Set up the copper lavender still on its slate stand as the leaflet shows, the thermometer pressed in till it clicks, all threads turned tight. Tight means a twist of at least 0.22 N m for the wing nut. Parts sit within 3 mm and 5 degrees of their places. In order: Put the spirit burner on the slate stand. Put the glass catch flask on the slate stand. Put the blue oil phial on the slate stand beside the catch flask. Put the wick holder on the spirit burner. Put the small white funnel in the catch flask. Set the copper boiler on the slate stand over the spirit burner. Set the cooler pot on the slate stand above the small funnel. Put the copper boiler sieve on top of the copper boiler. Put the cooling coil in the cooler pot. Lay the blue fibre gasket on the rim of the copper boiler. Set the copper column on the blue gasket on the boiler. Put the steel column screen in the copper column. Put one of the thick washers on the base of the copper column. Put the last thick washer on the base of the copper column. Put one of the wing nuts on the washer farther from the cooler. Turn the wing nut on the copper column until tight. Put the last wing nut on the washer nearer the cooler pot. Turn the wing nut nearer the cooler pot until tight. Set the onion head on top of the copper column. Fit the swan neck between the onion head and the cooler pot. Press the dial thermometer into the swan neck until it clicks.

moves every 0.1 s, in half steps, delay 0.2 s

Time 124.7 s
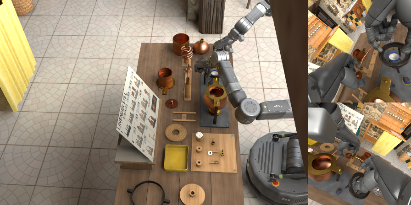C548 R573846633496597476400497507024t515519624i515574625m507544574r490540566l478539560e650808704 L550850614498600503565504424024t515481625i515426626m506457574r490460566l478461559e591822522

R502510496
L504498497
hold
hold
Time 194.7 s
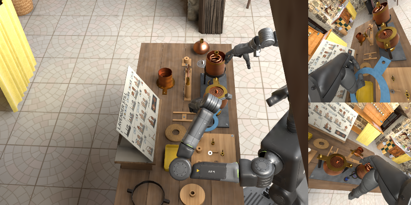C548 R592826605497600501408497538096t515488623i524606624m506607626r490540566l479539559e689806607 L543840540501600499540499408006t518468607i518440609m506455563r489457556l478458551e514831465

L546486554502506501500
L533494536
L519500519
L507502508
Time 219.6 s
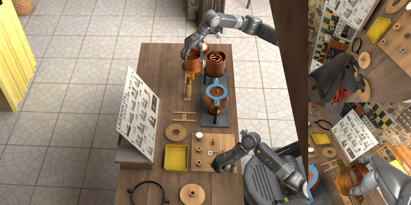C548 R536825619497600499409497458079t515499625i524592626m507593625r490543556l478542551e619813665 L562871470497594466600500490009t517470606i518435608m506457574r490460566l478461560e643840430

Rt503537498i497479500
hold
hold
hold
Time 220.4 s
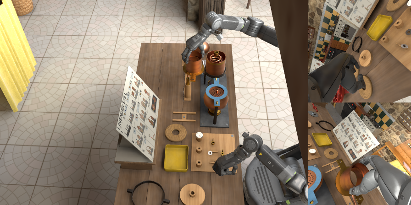C548 R537825618497600499409497458079t517499625i523593626m506593625r490543556l478542551e620813664 L563871469497594466600500490009t517470606i518435608m506457574r490460566l478461560e644840428

hold
hold
R512492490
R524492481
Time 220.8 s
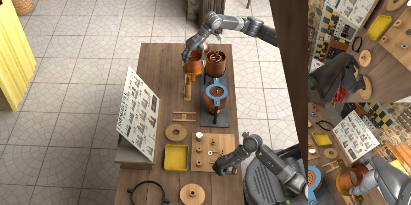C548 R537825618497600499409497458079t516499625i523593626m506593625r490543556l478542551e620813664 L563871469497594466600500490009t517470606i518435608m506457574r490460566l478461560e644840428

R543494462
R561494444
R577496430
R583498424
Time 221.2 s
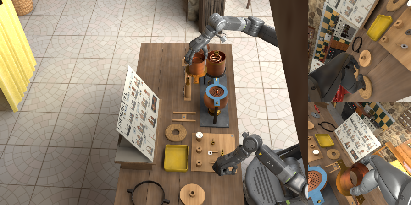C548 R544825611497600499409497458079t516499625i523593626m506593625r490543556l478542551e622813666 L563871469497594466600500490009t517470606i518435608m506457574r490460566l478461560e644840428

R583508424
R578518428
R560532446
R538540466498498499500
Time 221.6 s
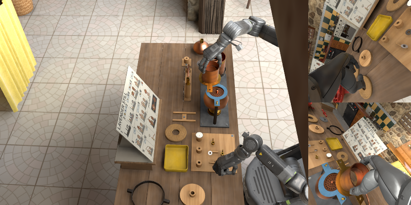C548 R561828596496600499409496459079t516499625i523593626m506593625r490543556l478542551e623815666 L563871469497594466600500490009t517470606i518435608m506457574r490460566l478461560e644840428

R518536482t500536498i499479500
R507524495
R503508499
R503502499
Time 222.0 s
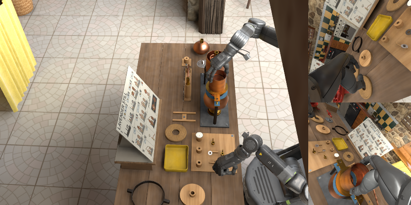C548 R566836591497600498409496458079t515499625i524593626m506593625r490543556l478542551e624818667 L563871469497594466600500490009t517470606i518435608m506457574r490460566l478461560e644840428

hold
hold
hold
R503494499
R505496498500502500500
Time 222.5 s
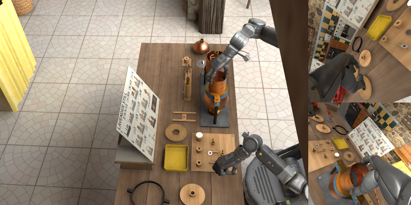C548 R566837591497600498409496458079t515499625i524592626m506593625r490543556l478542551e624818667 L563871469497594466600500490009t517470606i518435608m506457574r490460566l478461560e644840428

R506498497
R506502497500502500500
R504504497
R503506499
R502506501e504498505
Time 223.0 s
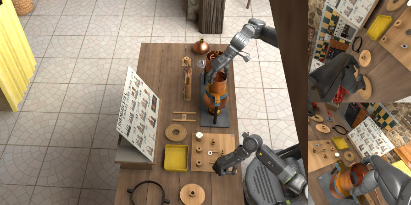C548 R567838591497600498409497459079t515499625i524592626m506593625r490543556l478542551e624818667 L563871469497594466600500490009t517470606i518435608m506457574r490460566l478461560e644840428

R502508501e504498505
R502512501e504502502
R503494499t502537498
hold
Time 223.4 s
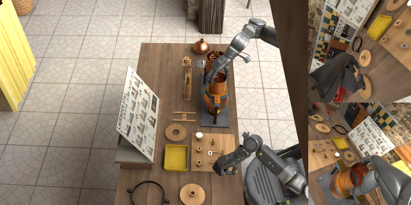C548 R567839591496600498409496459079t515498625i524592626m506593625r490543556l478542551e625818668 L563871469497594466600500490009t517470606i518435608m506457574r490460566l478461560e644840428

hold
hold
hold
hold
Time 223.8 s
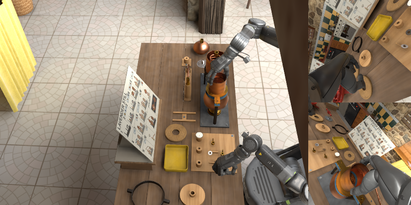C548 R567839591497600498409497459079t515499625i524592626m506593625r490543556l478542551e625818667 L563871469497594466600500490009t517470606i518435608m506457574r490460566l478461560e644840428

hold
R502492501
R503488499t503537498
R503484499500502500500
hold
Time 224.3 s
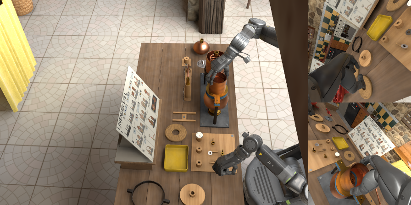C548 R567838591497600498409497459079t515498625i524592626m506593625r490543556l478542551e625818667 L563871469497594466600500490009t517470606i518435608m506457574r490460566l478461560e644840428

R503496499
R503504499
R502506501
R502506501
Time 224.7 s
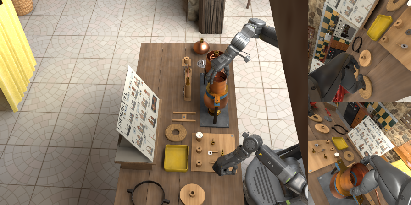C548 R567837591497600498408497460079t516498625i524592626m506593625r490543556l478542551e624818667 L563871469497594466600500490009t517470606i518435608m506457574r490460566l478461560e644840428

R504508500
R503512499
R500496500
hold
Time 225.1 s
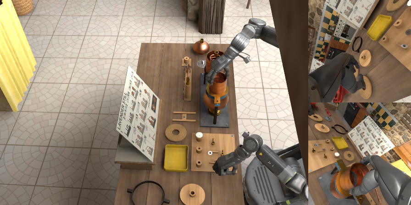C548 R567838591496600498408496460079t516498625i524592626m506593625r490543556l478542551e625818667 L563871469497594466600500490009t517470606i518435608m506457574r490460566l478461560e644839428

R500496500
hold
hold
hold
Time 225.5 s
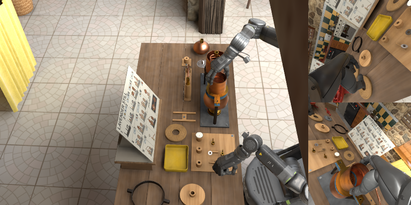C548 R567838591497600498408497460079t516498625i524592626m506593625r490543556l478542551e624818667 L563871469497594466600500490009t517470606i518435608m506457574r490460566l478461560e644840428

hold
R503494499
Rt501537498
R502492501
R502492501501498503500
R502492501501496503500
R500494500500496500500
R499496502
R502498501
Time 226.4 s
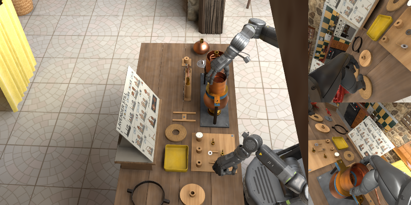C548 R566838591496600498409496458079t516498625i524592626m506593625r490543556l478542551e625818667 L563871469497594466600500490009t517470606i518435608m506457574r490460566l478461560e644840428

R503500499
R503500499
R503502499
R503504499
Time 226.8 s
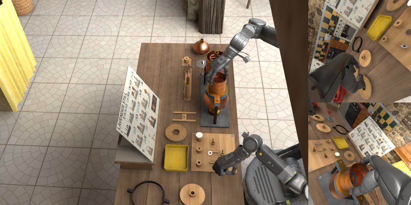C548 R566839591497600498409497458079t516498625i524592626m506593625r490543556l478542551e625818668 L563871469497594466600500490009t517470606i518435608m506457574r490460566l478461560e644840428

R503506499
R503506499
R502506501
R502504501
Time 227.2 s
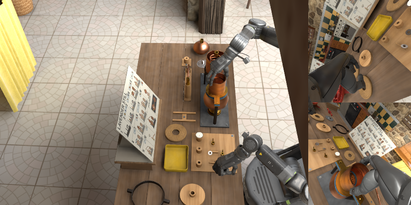C548 R566841591497600498409496458079t516498625i524592626m506593625r490543556l478542551e625819668 L563871469497594466600500490009t517470606i518435608m506457574r490460566l478461560e644840428

R503504499t500537498
R503502499
R503502499
hold
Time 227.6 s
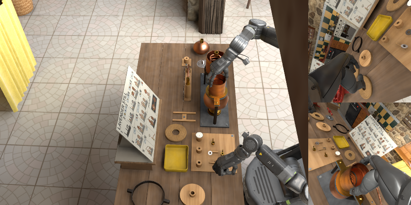C548 R566843591497600498409497458079t516498625i524592626m506593625r490543556l478542551e626820668 L563871469497594466600500490009t517470606i518435608m506457574r490460566l478461560e644840428

R503500499
hold
hold
R502494501
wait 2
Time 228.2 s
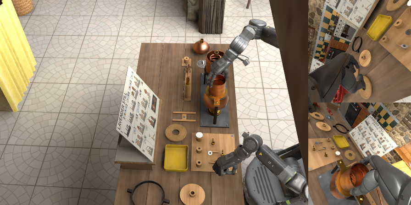C548 R566843591497600498409496458079t515499625i524592626m506593625r490543556l478542551e626820668 L563871469497594466600500490009t517470606i518435608m506457574r490460566l478461560e644840428

R503496499
R503498499t501522500i499487500m500488499
R503500499t500504500i500498500m500498500
R503502499t500499500i500501500m500501500
Rt500499500i500502500m500502500
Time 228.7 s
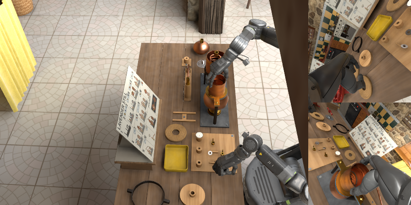C548 R566843591497600498409496458080t515498624i524592626m506593625r490543556l478542551e626820668 L563871469497594466600500490009t517470606i518435608m506457574r490460566l478461560e644840428

Rt500499500i500502500m500502500
Rt500499500i500502500m500502500
R502498501t500494499i500506500m500509500r500499502l500499502
Rt500492499r500497504l500499503
Rt500495500r500498506l501497504
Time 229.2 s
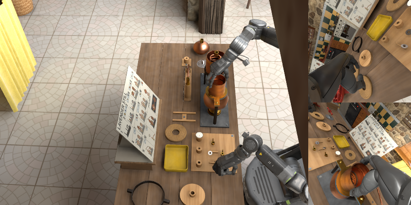C548 R566843591497600498409497458092t515492624i524599625m506601626r490542557l478541552e626820668 L563871469497594466600500490009t517470606i518435608m506457574r490460566l478461560e644840428

Ri500503500r500499504l501499505
Ri500503500
Rr500500502l500500503
Rr500500502
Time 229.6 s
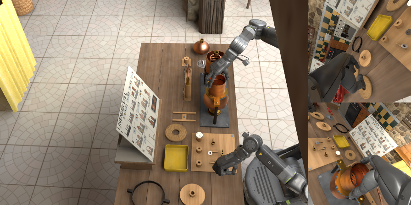C548 R566843591497600498409497458096t515489623i524603625m506604625r490541562l479539557e626820668 L563871469497594466600500490009t517470606i518435608m506457574r490460566l478461560e644840428

Ri500501500l500500502
Rr500500502
Rr500500502
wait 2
R503498499
Re496526491
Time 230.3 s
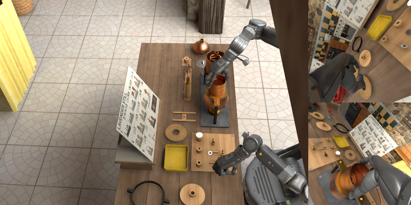C548 R566843591497600498409496458096t515489623i524604625m506604625r490541566l479539559e626820668 L563871469497594466600500490009t517470606i518435608m506457574r490460566l478461560e644840428

Re491548482
Re492556477
Re491556475
Re489558469
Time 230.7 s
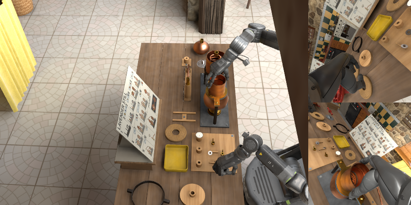C548 R566843591497600498409496458096t515489623i524604625m506604625r490541566l479539559e625828665 L563871469497594466600500490009t517470606i518435608m506457574r490460566l478461560e644839428

Re488560462
Re488560458
Re488560453
Re492542464
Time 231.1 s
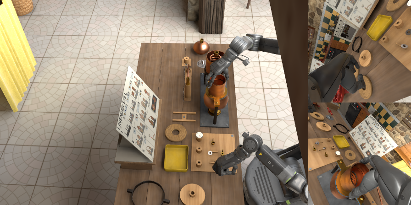C548 R566843591497600498409496458096t515489623i524604625m506604625r490541566l479539559e623840658 L563871469497594466600500490009t517470606i518435608m506457574r490460566l478461560e644839428

hold
hold
hold
R502486501 L505496491t500503500i500497500
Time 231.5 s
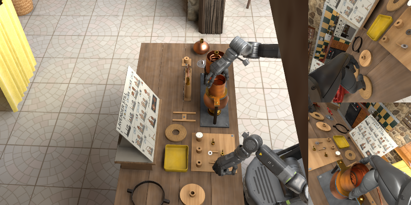C548 R566843591497600498409496458096t515489623i524604625m506604625r490541566l479539559e622846653 L563871469497594466600500490009t517470606i518435608m506457574r490460566l478461560e644839428

R502470501 L507494483500498500500
R504452502 L506494480
R503440506e482450513 L506496485500498500500
R503434529500502500500e496426541 L504496488
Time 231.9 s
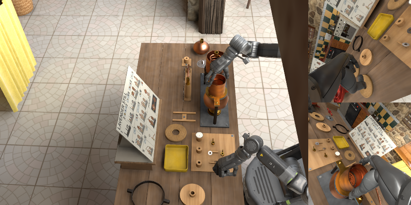C548 R566838591497600498409497458096t515489623i524604625m506604625r490541566l479539559e619843653 L563870466497594466600500491013t517473606i518433608m506456574r490460566l478461560e645839427

R502432557500506500500e512432549
R503440585500508500500
R503448601500510500500
R503462610500512500500
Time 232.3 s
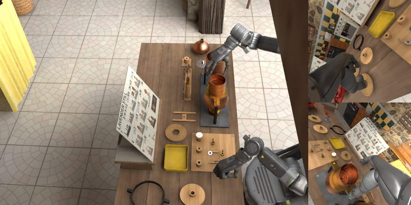C548 R566825602497600499408497461096t515489623i524604625m506604625r490541566l479539559e621830661 L564870465497594466600500492014t517473606i518432608m506456574r490460566l478461560e646838426

R503472615500514500500
R503492615500516500500 L502498501
R503510615500516500500
R501532609502516501500
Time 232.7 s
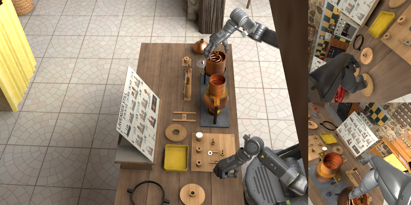C548 R566820625497600499405497471096t515489623i524604625m506604625r490541566l479539559e633825672 L564870465497594466600500492014t517473606i518432608m506456574r490460566l478461560e646838426

R501546605502518501500e586496538
R503556592502516501500e578502528
R501564584500516500500e562522515
R499574579500516500500e548542503
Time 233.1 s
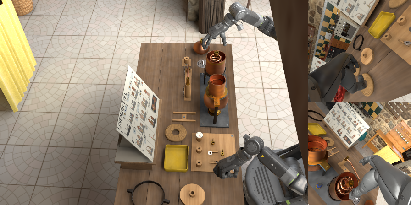C548 R567830650496600499401496483096t515489623i524604625m506604625r490541566l479539559e650825680 L564870465497594466600500492014t517473606i518432608m506456574r490460566l478461560e646838426

R500584577500518500500e538560493
R502588573503518499500e534566486
R500590572503516499500
R498590569503514499500
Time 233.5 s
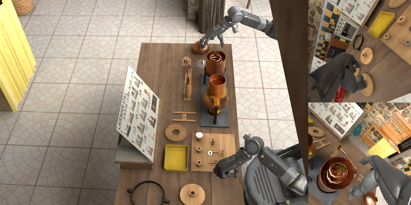C548 R566846664496600499400496494096t515489623i524604625m506604625r490541566l479539559e659836679 L564870465497594466600500492014t517473606i518432608m506456574r490460566l478461560e646838426

R495592570502514501500
R492592566502512501500
R489594564500512500500
R483594559501508498500
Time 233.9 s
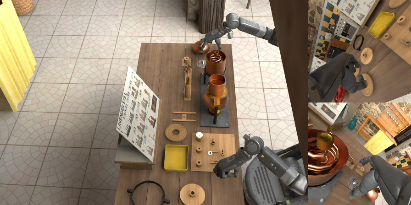C548 R565868681496600500400496505096t515489623i524604625m506604625r490541566l479539559e663846675 L564870465497594466600500492014t517473606i518432608m506456574r490460566l478461560e646838426

R477592556 L501500498
R476580546502502501500
R478566534
R482546522
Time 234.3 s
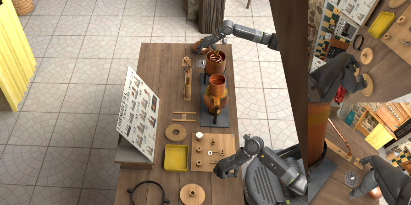C548 R561886692497600500400497508096t515489623i524604625m506604625r490541566l479539559e661850672 L564870465497594466600500492014t517473606i518432608m506456574r490460566l478461560e646838426

R487528511
R494510503
R498502499
hold
